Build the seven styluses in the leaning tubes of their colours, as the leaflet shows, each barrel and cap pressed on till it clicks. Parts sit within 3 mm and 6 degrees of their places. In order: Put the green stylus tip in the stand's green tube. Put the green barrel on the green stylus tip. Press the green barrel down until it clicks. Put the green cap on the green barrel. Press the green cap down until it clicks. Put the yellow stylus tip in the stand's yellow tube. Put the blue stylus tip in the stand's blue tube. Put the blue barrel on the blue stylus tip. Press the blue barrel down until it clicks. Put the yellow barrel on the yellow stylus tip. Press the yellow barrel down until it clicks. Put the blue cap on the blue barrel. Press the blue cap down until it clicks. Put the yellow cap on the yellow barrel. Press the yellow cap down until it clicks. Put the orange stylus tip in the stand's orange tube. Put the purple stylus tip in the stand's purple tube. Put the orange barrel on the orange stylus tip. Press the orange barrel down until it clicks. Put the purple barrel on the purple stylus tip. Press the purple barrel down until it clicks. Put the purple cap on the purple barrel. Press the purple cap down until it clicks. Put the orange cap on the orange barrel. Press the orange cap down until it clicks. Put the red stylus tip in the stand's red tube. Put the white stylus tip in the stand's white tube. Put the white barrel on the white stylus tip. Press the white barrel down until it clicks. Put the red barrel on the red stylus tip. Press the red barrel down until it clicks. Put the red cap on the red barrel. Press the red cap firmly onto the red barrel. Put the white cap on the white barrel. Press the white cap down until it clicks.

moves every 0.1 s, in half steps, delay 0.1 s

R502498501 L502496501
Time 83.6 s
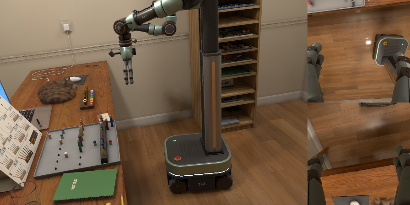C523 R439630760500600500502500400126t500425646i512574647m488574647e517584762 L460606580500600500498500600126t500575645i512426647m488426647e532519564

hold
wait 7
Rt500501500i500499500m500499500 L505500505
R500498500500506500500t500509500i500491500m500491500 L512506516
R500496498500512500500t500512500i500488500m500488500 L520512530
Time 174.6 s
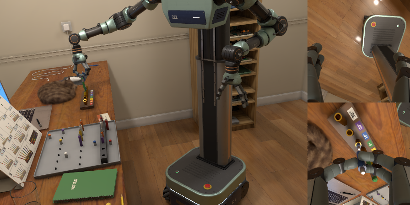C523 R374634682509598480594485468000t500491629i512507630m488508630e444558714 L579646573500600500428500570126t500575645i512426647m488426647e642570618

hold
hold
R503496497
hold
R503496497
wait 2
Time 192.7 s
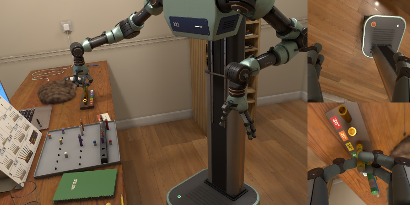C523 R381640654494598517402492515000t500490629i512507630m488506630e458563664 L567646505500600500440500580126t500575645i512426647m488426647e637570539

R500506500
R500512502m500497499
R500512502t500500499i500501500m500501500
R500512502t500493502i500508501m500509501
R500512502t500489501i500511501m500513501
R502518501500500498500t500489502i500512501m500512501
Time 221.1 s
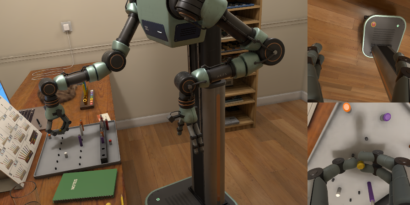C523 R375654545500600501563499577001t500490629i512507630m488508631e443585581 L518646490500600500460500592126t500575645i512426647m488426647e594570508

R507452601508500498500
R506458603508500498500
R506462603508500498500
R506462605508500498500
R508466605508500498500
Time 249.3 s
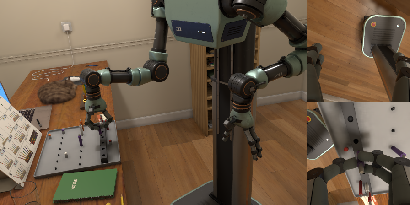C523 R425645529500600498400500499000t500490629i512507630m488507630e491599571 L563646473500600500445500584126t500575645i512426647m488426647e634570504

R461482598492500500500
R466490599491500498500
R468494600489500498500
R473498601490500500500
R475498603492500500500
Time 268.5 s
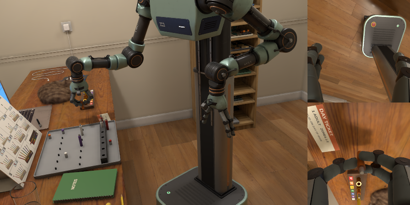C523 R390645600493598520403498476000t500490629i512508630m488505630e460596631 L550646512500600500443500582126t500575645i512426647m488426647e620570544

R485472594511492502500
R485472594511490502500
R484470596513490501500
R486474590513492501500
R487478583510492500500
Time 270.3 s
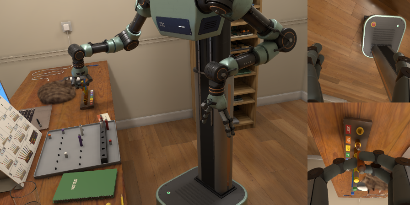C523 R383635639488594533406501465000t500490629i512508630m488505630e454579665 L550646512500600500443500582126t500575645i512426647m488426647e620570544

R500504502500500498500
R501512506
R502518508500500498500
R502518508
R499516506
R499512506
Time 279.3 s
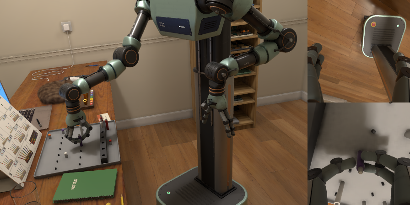C523 R401661531500600500425500434007t500487629i512511631m488512631e458583583 L550646512500600500443500582126t500575645i512426647m488426647e620570544

Rt500503500i500495500m500495500
Rt500498500i500499500m500495500
Rt500500499i500499499m500499499
Rt500502498i500498498m500498498
Rt500504498i500497498
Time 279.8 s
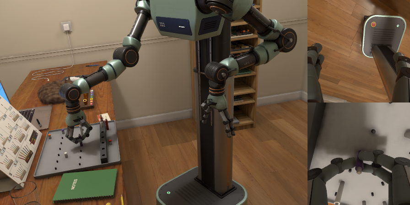C523 R401661531500600500425500434003t500487629i512508631m488507631e458583583 L550646512500600500443500582126t500575645i512426647m488426647e620570544

Ri500498499
Ri500498499
Rt500503499i500498499
hold
Rm500498499
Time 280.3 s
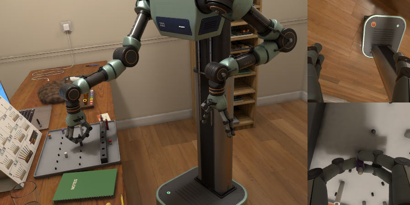C523 R401661531500600500425500434001t500489629i512507630m488507630e458583583 L550646512500600500443500582126t500575645i512426647m488426647e620570544

hold
R500486502
R501470504
R506456517498500500500
R510450535496498499500
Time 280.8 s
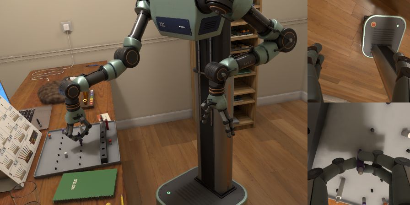C523 R401657531500600500425500434001t500489629i512507630m488508630e459584583 L550646512500600500443500582126t500575645i512426647m488426647e620570544

R514454560495498497500
R511464580495496497500t500503499i500497499m500497499
R503476592493496497500t500504498
R492484596493496497500i500496498m500497498
R478492589493496497500m500496498
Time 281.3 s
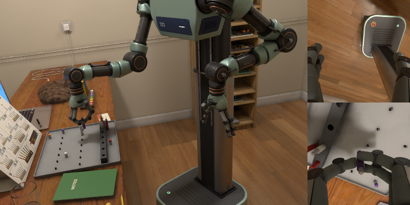C523 R403647550501600494426497432000t500490629i512507630m488507630e466594597 L550646512500600500443500582126t500575645i512426647m488426647e620570544

R467498576
R467502551496498499500
R473502527
R484500512
hold
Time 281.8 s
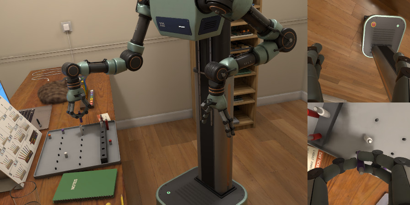C523 R395647564502600490428495431000t500490629i512507630m488506630e460595613 L550646512500600500443500582126t500575645i512426647m488426647e620570544

hold
hold
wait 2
R502500500
hold
hold
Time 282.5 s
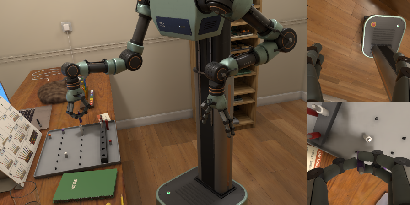C523 R395647564503600491428495431000t500490629i512507630m488506630e460595613 L550646512500600500443500582126t500575645i512426647m488426647e620570544

hold
B503498495
B513493481
B525486463
B534481450
B538478444
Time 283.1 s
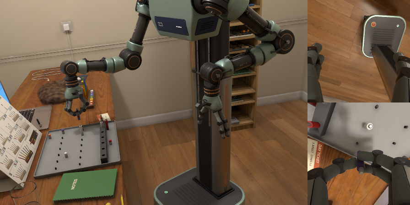C523 R390646572501600491424495435000t500490629i512507630m488506630e456595617 L541646511499600500448499585126t500575645i512426647m488426647e612570539

B535479448
B526484460
B515491477
hold
hold
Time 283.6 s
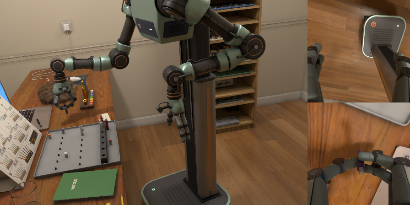C523 R368648596501599490415496448000t500490629i512507630m488506630e444595630 L508646512501600500462500593126t500575645i512426647m488426647e586570528

hold
hold
hold
hold
hold
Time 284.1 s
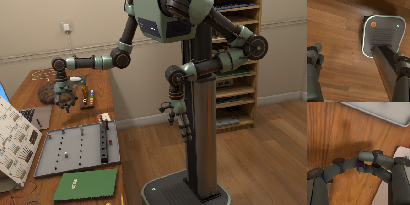C523 R370647595500600490415495448000t500490629i512507630m488506630e444595629 L510646511500600500462500593126t500575645i512426647m488426647e586570528

hold
hold
R501498504
R498496517
R494490534498498500500
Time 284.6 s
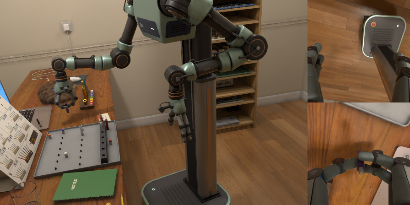C523 R370647596500600490415495448000t500490629i512507630m488506630e444595629 L510646511500600500462500593126t500575645i512426647m488426647e586570528

R485484559496498501500
R476476582494498501500
R475470592492496500500
R476468600492496500500
R480468599492496502500
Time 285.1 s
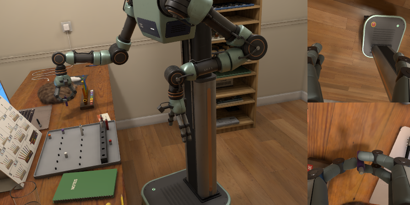C523 R365643613500599486416493446000t500490629i512507630m488506630e440592646 L510646511500600500462500593126t500575645i512426647m488426647e586570528

R485466600492496502500
R491466601492496500500
R493466602490494500500
R498468603490494500500
R502470602492496502500
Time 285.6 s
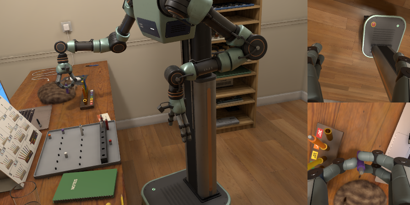C523 R361634640500598479418488444000t500490629i512507630m488506630e438580671 L510646512500600500462500593126t500575645i512426647m488426647e586570528

R506474601492496502500
R508476603490496500500
R512478604490496500500
R517482605492496500500
R524492601492496500500
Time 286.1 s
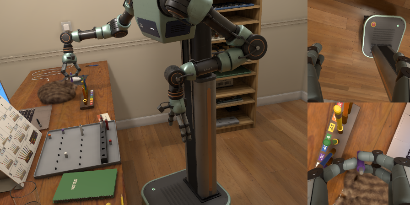C523 R362628668501595470421482442000t500490629i512507630m488506630e440563691 L510646512500600500462500593126t500575645i512426647m488426647e586570528

R530500600492496500500
R535516588492496500500
R538530575492496500500
R531534544
R520532516498498500500
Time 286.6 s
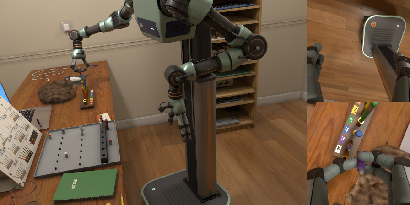C523 R370630693502593463423478440000t500490629i512507630m488506630e443554698 L510646512500600500462500593126t500575645i512426647m488426647e586570528

R511520502
hold
hold
hold
hold
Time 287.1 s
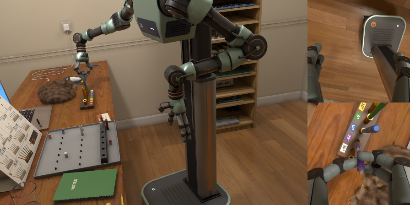C523 R372635696502592462424477440000t500490629i512507630m488506630e444556697 L510646512500600500462500593126t500575645i512426647m488426647e586570528

hold
R500496498
hold
hold
hold
R503504495502500500500
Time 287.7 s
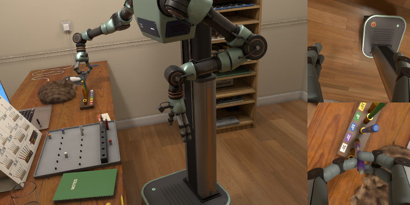C523 R372635696502592462423477440000t500490629i512507630m488506630e444556697 L510646512500600500462500593126t500575645i512426647m488426647e586570528

R504510493
R504516493501500498500
R504518493
R502516491502498500500
R503512493
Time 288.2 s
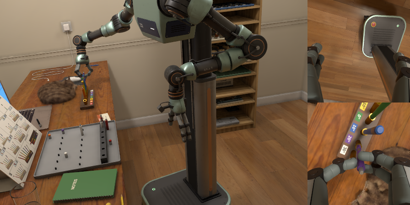C523 R373639694504593463423479439000t500490629i512507630m488506630e443559695 L510646512500600500462500593126t500575645i512426647m488426647e586570528

R503508495
R503506495
R501504496
hold
hold
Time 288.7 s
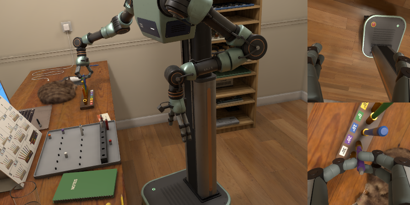C523 R373641693504593463424479439000t500490629i512507630m488506630e443561694 L510646512500600500462500593126t500575645i512426647m488426647e586570528

hold
R501504496
R503510493
R503510493t500500499i500501500m500501500
R503510493t500493502i500508501m500509501
R501512494t500489501i500511500m500513501
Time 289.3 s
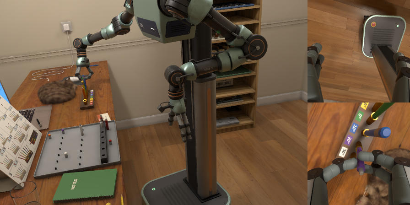C523 R373643693504593463424479439000t500490628i512507630m488507630e443562693 L510646512500600500462500593126t500575645i512426647m488426647e586570528

R502516491501500498500t500489502i500512501m500512501
R502520489503500497500t500493501i500509501m500509501
R501524487505500497500t500498500m500504500
R501530485i500502500
R501534485502498500500
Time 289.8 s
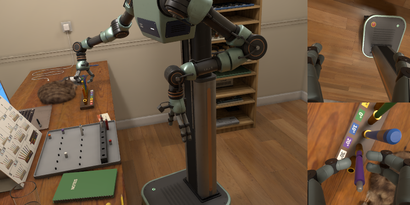C523 R373649690506594465423482438024t500479630i512520631m488520631e442566690 L510646512500600500462500593126t500575645i512426647m488426647e586570528

R502530489
R502526489502500500500
R504520491
R504516489
R505520488
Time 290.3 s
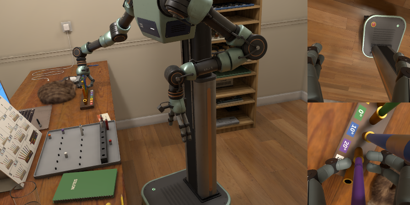C523 R373656688506594466424483438024t500479629i512520630m488520631e439570684 L510646512500600500462500593126t500575645i512426647m488426647e586570528

R504522489
R502520489
R504520489
R505522488
hold
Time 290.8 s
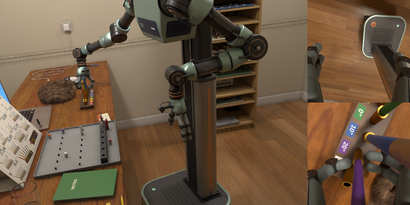C523 R373657687506594467424483438024t500479629i512520630m488520631e438571683 L510646512500600500462500593126t500575645i512426647m488426647e586570528

hold
R506512492
R505502495
R501496498
R502486501
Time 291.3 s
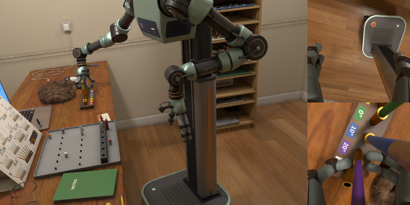C523 R373657687506594466424483438024t500479629i512520630m488520631e439571684 L510646512500600500462500593126t500575645i512426647m488426647e586570528

R502472508
R499456515
R497432521
R495412530
R494410528
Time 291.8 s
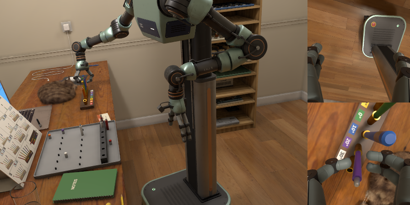C523 R373645691506594467424483438024t500479629i512520630m488520631e441566689 L510646512500600500462500593126t500575645i512426647m488426647e586570528

R493418514500500500500
R486434477502498501500
R477452440506496501500
R474468409508496500500
R477480394508496500500t500504500i500496500m500496500
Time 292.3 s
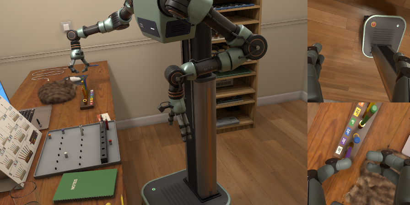C523 R368628686506595470425485436024t500479629i512520630m488520631e442555697 L510646512500600500462500593126t500575645i512426647m488426647e586570528

R482492389508496500500t500502499i500499499m500499499
R485498386509496502500t500503500i500497500m500497500
R490502387509496502500t500501500i500499500m500499500
R493504384509496502500t500502499i500498499m500498499
R495506384509496502500t500499500i500499500m500499500
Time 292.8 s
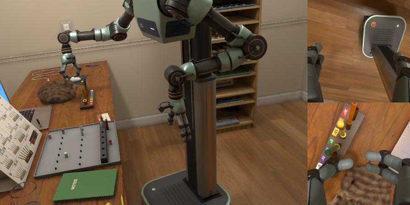C523 R364627656506597478427490432018t500482629i512517630m488518630e439569686 L510646512500600500462500593126t500575645i512426647m488426647e586570528

R499510385509496502500t500501499i500498499m500498499
R502512387509496502500t500499501i500500501m500500501
R504514388509494502500t500502500i500499500m500499500
R506516388509494502500t500504498i500497499m500497499
R508518387509496502500t500501500i500499500m500499500
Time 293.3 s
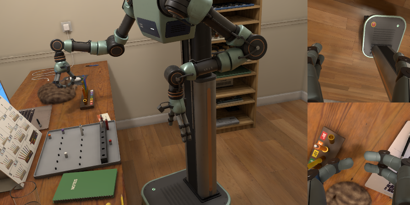C523 R364631625505599486431494428016t500483629i512516630m488516630e435585660 L510646512500600500462500593126t500575645i512426647m488426647e586570528

R511518389507496503500t500499501i500500501
R513518388507496504500m500501501
R513520388507496504500
R513520392507496504500
R515522392507496504500
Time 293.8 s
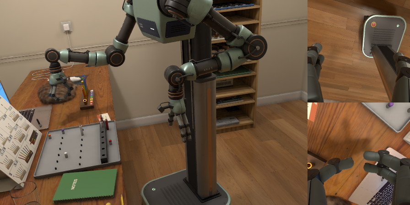C523 R366636595503600493433497425015t500483630i512516631m488515630e437592630 L510646511500600500462500593126t500575645i512426647m488426647e586570528

R515524390507496503500
R512522396505496503500
R514524402505496505500
R512522427
R507518453500498502500
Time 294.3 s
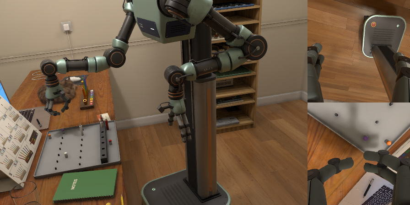C523 R370643567501600500436500423016t500483630i512516631m488516630e440588605 L510646511500600500462500593126t500575645i512426647m488426647e586570528

R504510481500498502500
hold
hold
hold
hold
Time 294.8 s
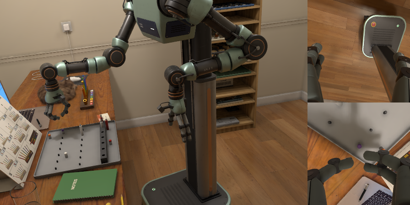C523 R370645563500600500437500422016t500483630i512516631m488516630e441586601 L510646511500600500462500593126t500575645i512426647m488426647e586570528

hold
hold
R501498504
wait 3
R502516501
R502532501
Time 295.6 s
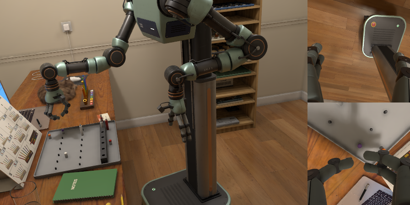C523 R370645564500600500437500422016t500483630i512516631m488516630e441586601 L510646511500600500462500593126t500575645i512426647m488426647e586570528

R502548501
R500556502
R500558502
R502554501
R502548501
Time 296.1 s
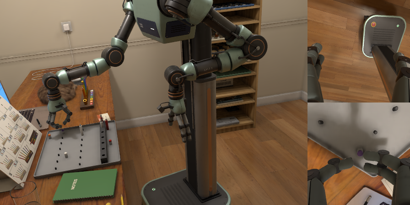C523 R370658564500600500437500422016t500483630i512516631m488516630e439585602 L510646511500600500462500593126t500575645i512426647m488426647e586570528

R500536502
R500518502
hold
hold
Rt500505500i500496500m500496500
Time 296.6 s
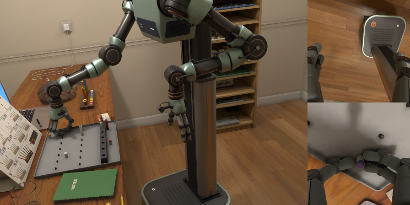C523 R370667564500600500437500422016t500483630i512516631m488516630e436584602 L510646511500600500462500593126t500575645i512426647m488426647e586570528

Rt500506500i500495500m500495500
Ri500495500
Rt500504500i500495500m500495500
Rt500503500i500495500m500495500
Rt500503500i500495500m500495500
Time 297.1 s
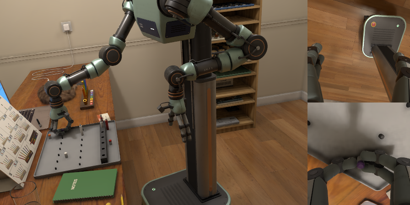C523 R370667564500600500437500422004t500489630i512510631m488510631e436584602 L510646511500600500462500593126t500575645i512426647m488426647e586570528

Rt500498500i500500499m500495500
Rt500501498i500498498m500500499
Rt500503497i500497497m500499498
hold
Ri500498499m500499499
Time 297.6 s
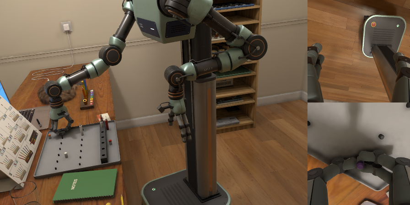C523 R370667564500600500437500422001t500489629i512508630m488508630e436584602 L510646511500600500462500593126t500575645i512426647m488426647e586570528

hold
Ri500497499
Rm500498499
hold
R500496502
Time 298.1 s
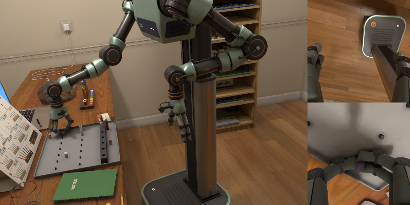C523 R370667564500600500437500422001t500490629i512508630m488507630e436584602 L510646511500600500462500593126t500575645i512426647m488426647e586570528

R500480502
R499462506t500503499
R493444524498502499500
R487434548495504497500
R483436576493504497500t500503498i500496498m500498499
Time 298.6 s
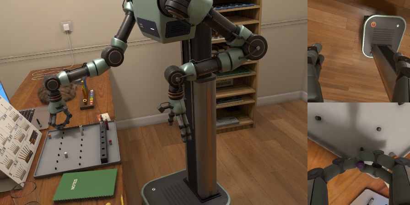C523 R369658567500600499436499423001t500490629i512508630m488507630e438586603 L510646511500600500462500593126t500575645i512426647m488426647e586570528

R479444593493504497500t500504498m500497499
R480454599493502497500
R483460603493504497500
R484462607493504497500
R486466606491504496500
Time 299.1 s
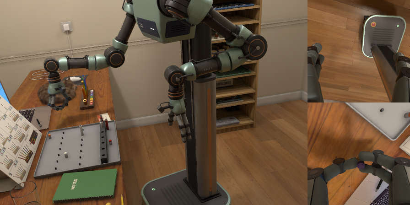C523 R364645592502600492433495426000t500491629i512508630m488507630e438591622 L510646511500600500462500593126t500575645i512426647m488426647e586570528

R488466608491504496500
R493468609491504498500
R493470611491504498500
R495472610491504498500
R497474608489504498500
